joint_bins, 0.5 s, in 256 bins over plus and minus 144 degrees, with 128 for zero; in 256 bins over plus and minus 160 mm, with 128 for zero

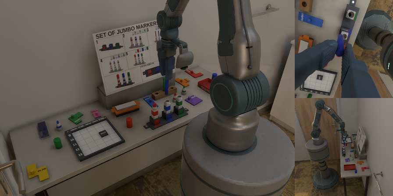R joints 17 15 130 -1 36 -95, 404 -117 232, -1 -1 -100, -98 21 0, 14. Torso joints 251. Base. Camera -233 610 784, 60 -56 -57, -70 -72 -2

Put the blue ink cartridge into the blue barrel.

128 128 130 128 126 128 29 128 128 128 128
